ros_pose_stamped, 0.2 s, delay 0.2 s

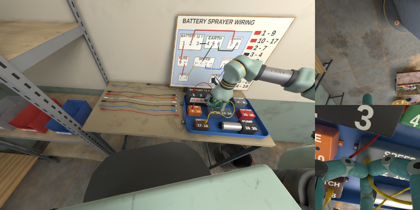R 408 -382 74, 0 0 -100, -50 -87 0, 2, tips 0 -7 131, 9 3 132, -9 4 132. L 220 384 326, 0 0 -100, 0 -100 0, 142, tips 0 82 147, 71 -41 147, -71 -41 147. Base. Head -10 50. Camera 98 -13 531, 63 -11 -77, -17 -99 0
right_pose: {position: {x: 0.4080, y: -0.3816, z: 0.0740}, orientation: {x: -0.966, y: 0.259, z: 0.001, w: 0.000}}
right_gripper: {position: 0.0019}
right_thumb: {thumb_x: 0.0000, thumb_y: -0.0075, thumb_z: 0.1309}
right_index: {index_x: 0.0089, index_y: 0.0034, index_z: 0.1325}
right_middle: {middle_x: -0.0090, middle_y: 0.0040, middle_z: 0.1322}
left_pose: {position: {x: 0.2196, y: 0.3835, z: 0.3257}, orientation: {x: 1.000, y: 0.000, z: -0.001, w: 0.000}}
left_gripper: {position: 0.1421}
left_thumb: {thumb_x: 0.0000, thumb_y: 0.0820, thumb_z: 0.1466}
left_index: {index_x: 0.0711, index_y: -0.0410, index_z: 0.1465}
left_middle: {middle_x: -0.0711, middle_y: -0.0410, middle_z: 0.1465}
base: {forward: 0.0000, left: 0.0000, turn_left: 0.000}
head: {pan: -0.173, tilt: 0.874}

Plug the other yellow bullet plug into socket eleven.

right_pose: {position: {x: 0.4055, y: -0.3810, z: 0.0668}, orientation: {x: -0.966, y: 0.258, z: 0.002, w: 0.001}}
right_gripper: {position: 0.0000}
right_thumb: {thumb_x: 0.0000, thumb_y: 0.0025, thumb_z: 0.1229}
right_index: {index_x: -0.0091, index_y: -0.0057, index_z: 0.1175}
right_middle: {middle_x: 0.0090, middle_y: -0.0050, middle_z: 0.1172}
left_pose: {position: {x: 0.2200, y: 0.3833, z: 0.3258}, orientation: {x: 1.000, y: 0.000, z: -0.001, w: 0.000}}
base: {forward: 0.0001, left: -0.0002, turn_left: 0.000}
